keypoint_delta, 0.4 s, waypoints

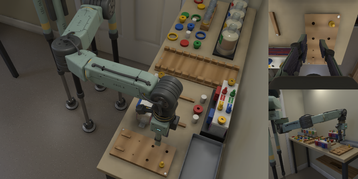R 82 781 416, 0 100 2, -40 2 -92, 30. Base. Camera 889, -1 78 62, 100 1 0

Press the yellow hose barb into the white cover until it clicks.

R506535436499501493503500501 B500500500
